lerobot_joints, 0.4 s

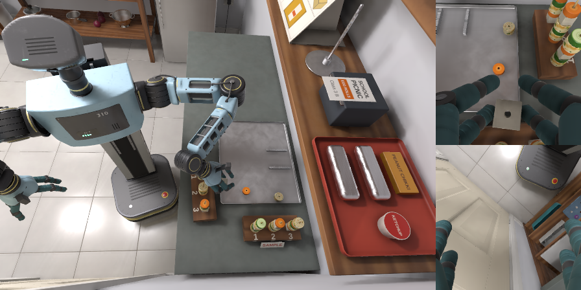R joints 143 70 -116 138 -61 94 133, 302 -219 273, 0 0 -100, -39 92 0, 112, tips 19 -66 131, 19 66 131, -19 66 131, -19 -66 131. L joints 118 69 -119 127 -118 105 33, 433 386 214, 24 61 -76, 94 -35 1, 18, tips 19 17 130, 19 -16 130, -19 -21 131, -19 20 131. Torso joints 735. Base. Camera 671 181 1027, -43 24 -87, 36 93 8
{"right_j1.pos": 143.2, "right_j2.pos": 69.6, "right_j3.pos": -116.4, "right_j4.pos": 138.3, "right_j5.pos": -60.6, "right_j6.pos": 93.6, "right_j7.pos": 132.5, "right_grip.pos": 100, "right_thumb_x.pos": 18.6, "right_thumb_y.pos": -65.9, "right_thumb_z.pos": 131.1, "right_index_x.pos": 18.6, "right_index_y.pos": 65.7, "right_index_z.pos": 131.2, "right_middle_x.pos": -18.6, "right_middle_y.pos": 65.8, "right_middle_z.pos": 131.2, "right_ring_x.pos": -18.6, "right_ring_y.pos": -65.7, "right_ring_z.pos": 131.2, "left_j1.pos": 118.3, "left_j2.pos": 69.1, "left_j3.pos": -118.8, "left_j4.pos": 127.1, "left_j5.pos": -117.6, "left_j6.pos": 105.0, "left_j7.pos": 32.7, "left_grip.pos": 16, "left_thumb_x.pos": 18.9, "left_thumb_y.pos": 17.4, "left_thumb_z.pos": 130.4, "left_index_x.pos": 18.6, "left_index_y.pos": -16.5, "left_index_z.pos": 130.3, "left_middle_x.pos": -18.6, "left_middle_y.pos": -20.8, "left_middle_z.pos": 130.7, "left_ring_x.pos": -18.6, "left_ring_y.pos": 20.0, "left_ring_z.pos": 131.0, "t1.pos": 735.4, "forward.pos": 0.0, "left.pos": 0.0, "turn_left.pos": 0.0}

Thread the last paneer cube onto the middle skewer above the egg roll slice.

{"right_j1.pos": 143.2, "right_j2.pos": 69.7, "right_j3.pos": -116.4, "right_j4.pos": 138.4, "right_j5.pos": -60.6, "right_j6.pos": 93.6, "right_j7.pos": 132.5, "right_grip.pos": 100, "right_thumb_x.pos": 18.6, "right_thumb_y.pos": -65.8, "right_thumb_z.pos": 131.2, "right_index_x.pos": 18.6, "right_index_y.pos": 65.7, "right_index_z.pos": 131.2, "right_middle_x.pos": -18.6, "right_middle_y.pos": 65.7, "right_middle_z.pos": 131.2, "right_ring_x.pos": -18.6, "right_ring_y.pos": -65.7, "right_ring_z.pos": 131.2, "left_j1.pos": 118.9, "left_j2.pos": 46.3, "left_j3.pos": -118.2, "left_j4.pos": 126.8, "left_j5.pos": -94.9, "left_j6.pos": 109.9, "left_j7.pos": 63.7, "left_grip.pos": 16, "left_thumb_x.pos": 18.9, "left_thumb_y.pos": 17.9, "left_thumb_z.pos": 130.3, "left_index_x.pos": 18.6, "left_index_y.pos": -16.2, "left_index_z.pos": 130.2, "left_middle_x.pos": -18.6, "left_middle_y.pos": -16.7, "left_middle_z.pos": 130.0, "left_ring_x.pos": -18.6, "left_ring_y.pos": 16.0, "left_ring_z.pos": 129.6, "t1.pos": 735.6, "forward.pos": 0.1, "left.pos": -0.1, "turn_left.pos": 0.0}
